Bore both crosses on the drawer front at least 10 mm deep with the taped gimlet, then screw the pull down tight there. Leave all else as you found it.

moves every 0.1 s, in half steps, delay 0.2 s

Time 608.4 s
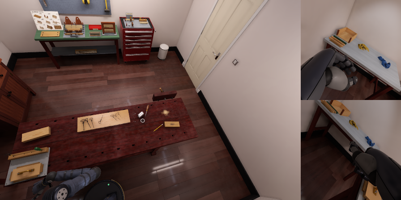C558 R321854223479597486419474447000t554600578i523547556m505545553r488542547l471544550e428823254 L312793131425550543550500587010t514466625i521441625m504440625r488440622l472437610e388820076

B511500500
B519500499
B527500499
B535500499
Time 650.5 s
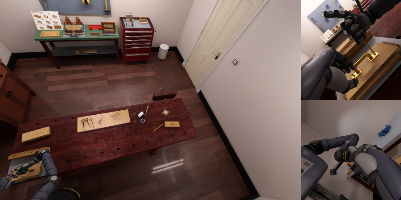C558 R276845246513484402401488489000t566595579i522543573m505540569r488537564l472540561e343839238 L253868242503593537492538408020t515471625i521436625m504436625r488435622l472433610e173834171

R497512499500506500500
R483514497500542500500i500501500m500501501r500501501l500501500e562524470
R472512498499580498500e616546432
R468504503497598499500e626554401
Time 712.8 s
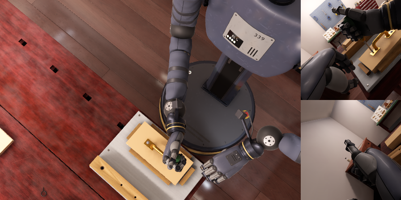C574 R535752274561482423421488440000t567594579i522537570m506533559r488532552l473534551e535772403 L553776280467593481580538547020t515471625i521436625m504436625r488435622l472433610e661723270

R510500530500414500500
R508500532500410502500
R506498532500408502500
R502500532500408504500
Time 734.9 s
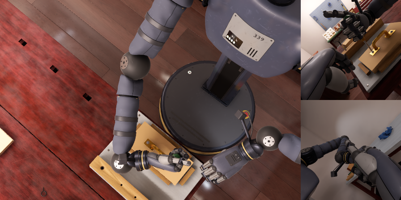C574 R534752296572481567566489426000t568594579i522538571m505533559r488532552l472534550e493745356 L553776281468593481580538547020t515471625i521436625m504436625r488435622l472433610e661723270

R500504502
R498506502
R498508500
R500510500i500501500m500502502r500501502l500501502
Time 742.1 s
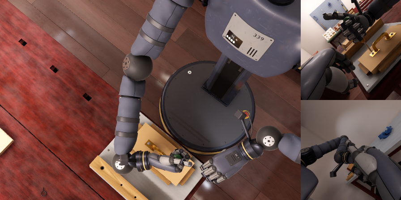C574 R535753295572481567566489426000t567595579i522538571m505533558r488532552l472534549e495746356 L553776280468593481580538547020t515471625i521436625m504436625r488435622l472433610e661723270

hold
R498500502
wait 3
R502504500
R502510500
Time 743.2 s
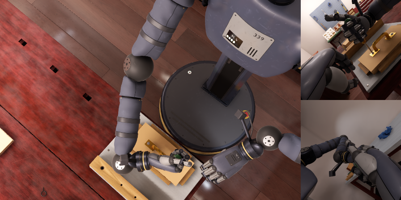C574 R535754295572482567566489426000t567595579i522538571m505533558r488532552l473534549e495746355 L553776280468593481580538547020t515471625i521436625m504436625r488435622l472433610e661723270

R512512474502578498500i500501499m500502501e487568628
R508510468502586496500i500501499m500502501r500501501l499501501e511568630
R504510466502592496500i500501492m500504495r500502495l499502496e535564624
R500510464502594494500e559558613
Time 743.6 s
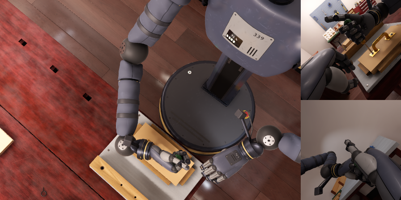C574 R539755290594484530529488405000t567595579i522539573m506533561r488532554l473533552e491754372 L553776281468593481580538547020t515471625i521436625m504436625r488435622l472433610e661723270

R494510464502594494500i500500492
R486510464502594496500
R480510466500594496500
R476508470500594496500
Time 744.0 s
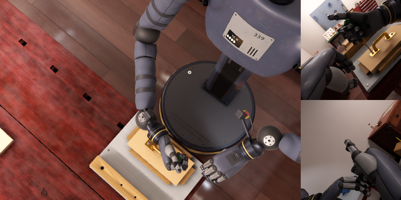C574 R540755280592483466464487408000t567595579i522538571m506533558r488532551l473533549e501766395 L553776281468593481580538547020t515471625i521436625m504436625r488435622l472433610e661723270

R476504480500570496500e678512508
R486494492502534496500e582500501
R498488504500488496500e452500506
R510488516498446498500e346488498
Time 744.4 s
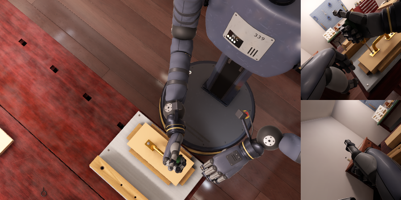C574 R535754273561482423421488440000t567594579i522538570m506533558r488532551l473534549e534773402 L553776280467593481580538547020t515471625i521436625m504436625r488435622l472433610e661723270

R514494526498422498500e310468482
R512498532500412500500e334452458
R510500532502410502500e373446439
R506500534502408502500e405444419
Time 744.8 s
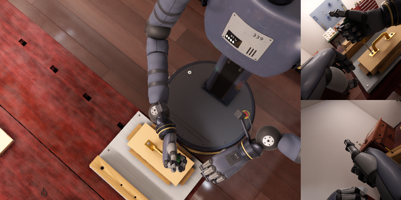C574 R538753278586480453451488414000t568594579i522538570m506533558r488532551l473534549e511770401 L552776281468593481580538547020t515471625i521436625m504436625r488435622l472433610e661723270

R498500536500408502500e435444399
R492500534500408502500e461442382
R486500532500410502500e485438370
R484498528500414500500e511432366
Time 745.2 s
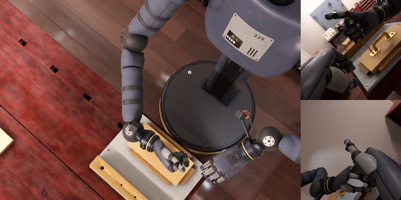C574 R539753288597481517515489402000t568594579i522538570m506533558r488532551l473534549e491759385 L553776280468593481580538547020t515471625i521436625m504436625r488435622l472433610e661723270

R486496522500428500500
R492496512500458502500
hold
hold
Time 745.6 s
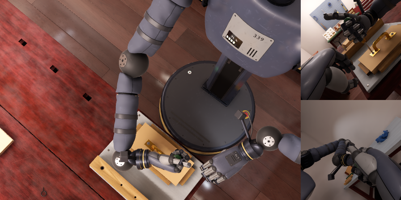C574 R536753295574481565564489424000t568594579i522538570m506533558r488532551l473534549e492746359 L553776280468593481580538547020t515471625i521436625m504436625r488435622l472433610e661723270

hold
hold
hold
hold
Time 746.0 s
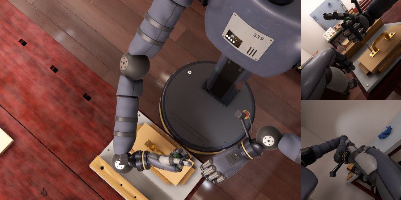C574 R535753295572481567566489426000t568594579i522538570m506533558r488532551l473534549e493744356 L553776281468593481580538547020t515471625i521436625m504436625r488435622l472433610e661723270

R500500500
hold
hold
hold
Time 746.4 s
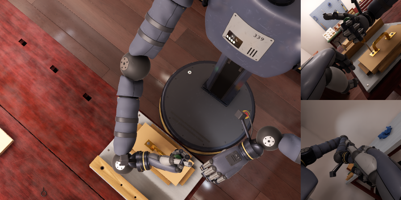C574 R535753295572481567566489426000t568594579i522538570m506533558r488532551l473534549e493744355 L553776280468593481580538547020t515471625i521436625m504436625r488435622l472433610e661723270

R500504500
R500508500i500501499m500502501r500501502l500501502
R500512500
R500514498498504500500i500501499
R508514490500530500500i500501499m499502501r500502501l500501501
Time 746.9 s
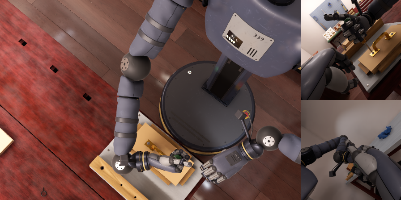C574 R535754295572481567566489426000t568594579i522538571m506533558r488532552l473533550e493744355 L553776280468593481580538547020t515471625i521436625m504436625r488435622l472433610e661723270

R514514482502558498500l499501501
R512512476502574496500i500501498r500502501l499501501e479564624
R510512470502584496500e499562628
R506512466502590494500i500500490m500504494r500502494l499502495e525564626
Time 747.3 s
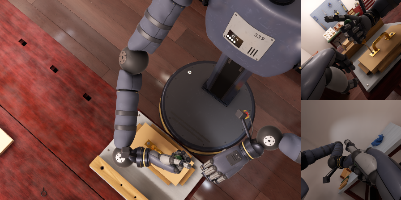C574 R538755292584484551550489414000t568594579i522540573m505533561r488532554l473533552e490750365 L553776281467593481580538547020t515471625i521436625m504436625r488435622l472433610e661723270

R502512464502594494500e553562615
R496510462502594494500
R486510464500594494500
R480510466500594494500
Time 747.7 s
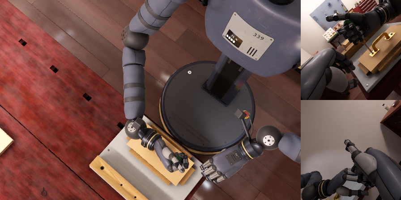C574 R540755284598483492489488401000t568594579i522539571m506533558r488532552l473533550e493762390 L553776281468593481580538547020t515471625i521436625m504436625r488435622l472433610e661723270

R478510468500594494500r500502497l499503498
R478506478500574496500e696520510
R486496490500538496500e604502501
R498488502498492496500l499502498e476500502
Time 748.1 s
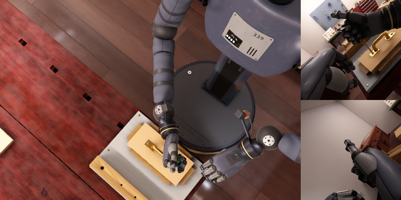C574 R536755274572482433430487429000t568594579i522538570m506533557r488532550l473533549e523772402 L553776281468593481580538547020t515471625i521436625m504436625r488435622l472433610e661723270

R510488514498450496500
R514492526500424498500i500501499m500502501r500502501l500501502
R514496530500412498500i500501498m500502500l500501501
R512500532500408500500i500501498m500502500l500501501e367442437
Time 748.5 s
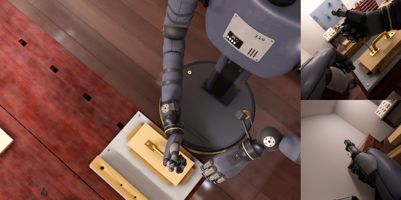C574 R536754274572482433431488429000t568594579i522538569m505533557r488532550l472533548e521772402 L553776280468593481580538547020t515471625i521436625m504436625r488435622l472433610e661723270

R508498532500408502500i501501492m500505496r500502496l499502497e407444419
R498500534500408502500e447450403
R492500536500408502500e471448386
R488500534500410502500e489440374
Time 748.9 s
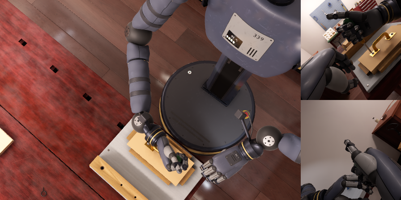C574 R540753283598481490488489401000t568594579i522538571m505533559r488532552l472533550e492761390 L553776280468593481580538547020t515471625i521436625m504436625r488435622l472433610e661723270

R484498528500414502500i500502494e509432366
R484498522500426500500e527434374
R490496514500454500500
hold
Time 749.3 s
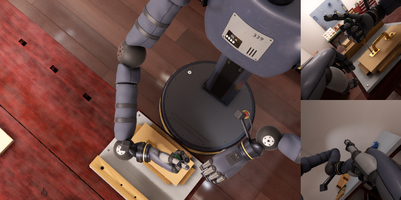C574 R537754293584481551550489414000t568594579i522538570m505533557r488532550l472533549e490750365 L553776280468593481580538547020t515471625i521436625m504436625r488435622l472433610e661723270

hold
Ri501502495m500504498
hold
hold
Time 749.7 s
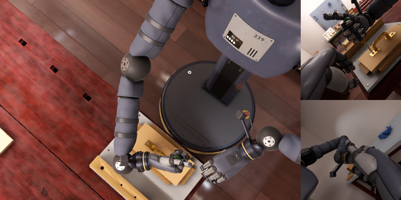C574 R535753295572481567566489426000t568594579i522538570m505533557r488532550l472533549e493744355 L553776280468593481580538547020t515471625i521436625m504436625r488435622l472433610e661723270

Ri500502495
R500502500
R498504500
R498506500
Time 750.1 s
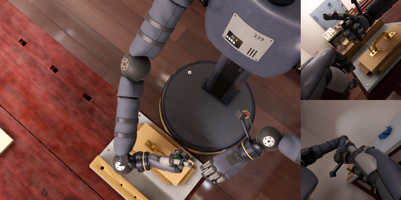C574 R535753295572481567566489426000t568594579i522538570m506533557r488532550l472533549e493744355 L553776280468593481580538547020t515471625i521436625m504436625r488435622l472433610e661723270

R500510500
R500514500i500501499m500502501r500501502l500501502
R504514494500518502500
R512514484500548500500r500502501
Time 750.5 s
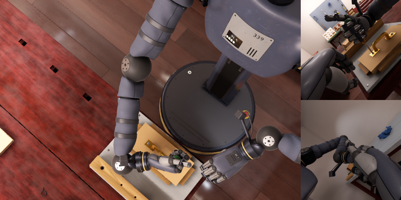C574 R535754295572481567566489426000t568594579i522538570m506533557r488532550l472533549e494744354 L553776280468593481580538547020t515471625i521436625m504436625r488435622l472433610e661723270

R512514478502568498500i500501498r500502501l500501501
R510512472502580496500i500501492m499505495r500503495l499503496e493564628
R508512466502590494500e515562628
R502512464502594494500e541562622
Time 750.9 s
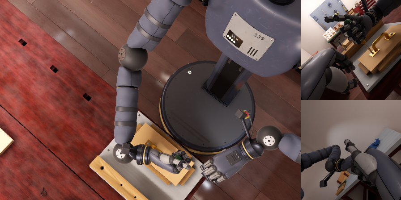C574 R538755291588484544543489410000t568594579i522539572m506533560r488532553l473533551e490752368 L553776281468593481580538547020t515471625i521436625m504436625r488435622l472433610e661723270

R496512464500594496500e569560605
R490512464500592496500r500502497
R484510464500592494500
R478510468498594494500
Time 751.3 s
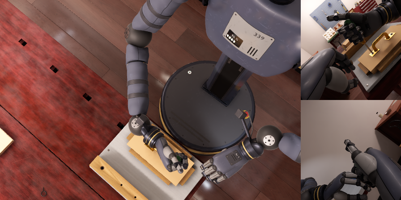C574 R540755282597483482479488403000t568594579i522538570m505533557r488532550l473533549e496763393 L553776281468593481580538547020t515471625i521436625m504436625r488435622l472433610e661723270

R476508474500586496500
R482500484502554496500e646508502
R492490496500512496500l499502498
R504488510496466496500
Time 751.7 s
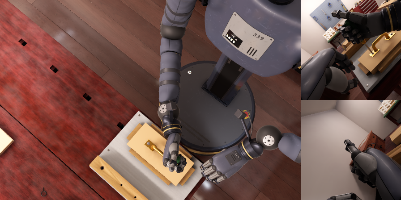C574 R536755273566482427425487435000t568594579i522538569m505533557r488532550l473533548e529773402 L553776281468593481580538547020t515471625i521436625m504436625r488435622l472433610e661723270

R512490522496432496500
R514496528498416498500
R514498530500410500500
R510500532500408502500
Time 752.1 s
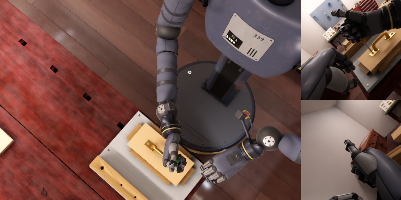C574 R537754275578481440437489423000t568594579i521538569m505533557r488532550l472533548e515771402 L553776280468593481580538547020t515471625i521436625m504436625r488435622l472433610e661723270

R502500534500408502500
R494500536500408502500
R488500534500408502500
R484500530500412502500
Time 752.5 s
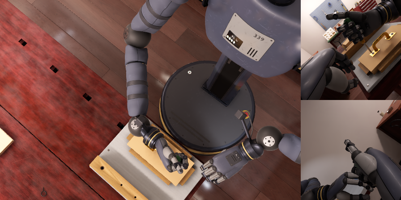C574 R540753284598480500497488401000t568594579i521538569m505533557r488532550l472533548e492760387 L553776280468593481580538547020t515471625i521436625m504436625r488435622l472433610e661723270

R484498524500420502500
R488498518500442502500
R494496510498472502500
hold
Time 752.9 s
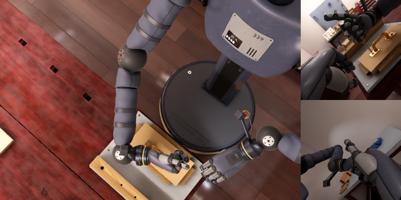C574 R536754293580481557556489418000t568594579i521538569m505533557r488532550l472533548e491748361 L553776280468593481580538547020t515471625i521436625m504436625r488435622l472433610e661723270

Ri500501499m500502501r500501502l500501502
R500500502500498500500i501502495m500504498r500502498l500502498
hold
R502502498
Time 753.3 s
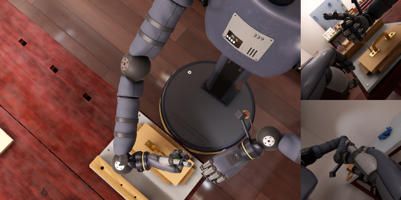C574 R535753295572482567566488425000t568594579i521538570m505533557r488532551l472533549e493744355 L553776281468593481580538547020t515471625i521436625m504436625r488435622l472433610e661723270

R502506500
R500508502
R500512502
R502514498500506500500i500501499m500502501r501501502l500501502
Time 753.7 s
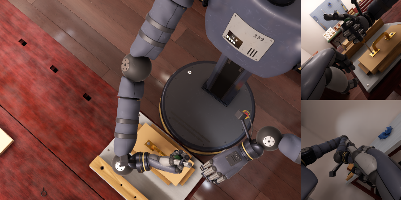C574 R535754295572481567566489426000t568594579i522538570m505533557r488532550l473533548e494744354 L553776280468593481580538547020t515471625i521436625m504436625r488435622l472433610e661723270

R508516488502532502500
R512516480502560500500
R510514476502576496500i500501498r500502501l499501501
R508512470502586494500i500501492m499505496r499503495l499503496e505566632
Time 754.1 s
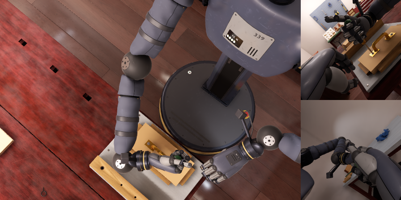C574 R537755294578483560559489420000t568594579i522538571m506533559r489532552l473533550e492746358 L553776281468593481580538547020t515471625i521436625m504436625r488435622l472433610e661723270

R504512464502592494500
R500512462502594494500
R492512462502594496500
R486512464500594496500
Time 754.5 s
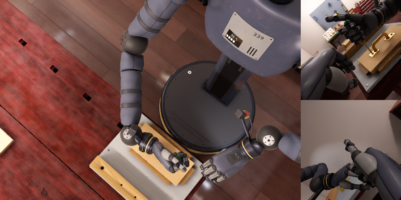C574 R540755286598483507505487401000t569594579i522538570m505533558r488532551l473533549e492760384 L553776281468593481580538547020t515471625i521436625m504436625r488435622l472433610e661723270

R480512466500594494500
R474510470500592494500e712536530
R478506480500570496500e684514508
R486494490500536496500
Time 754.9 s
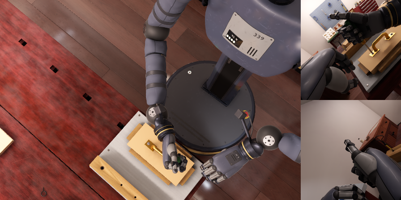C574 R538755276581483444442487420000t568594579i522538569m505533557r488532550l473533548e514771401 L553776281468593481580538547020t515471625i521436625m504436625r488435622l472433610e661723270

R498488504498490496500
R510488518498446496500
R514492526498420498500
R514496530500412498500
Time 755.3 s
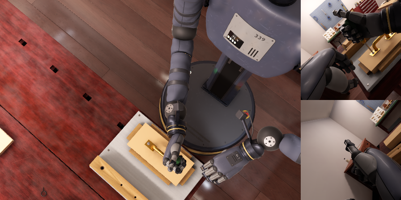C574 R535754273564482425423488437000t568594579i522538569m505533557r488532550l473533548e530773402 L553776280467593481580538547020t515471625i521436625m504436625r488435622l472433610e661723270

R512500530500410500500
R508500532500408502500
R498500536500408502500
R490500536500408502500
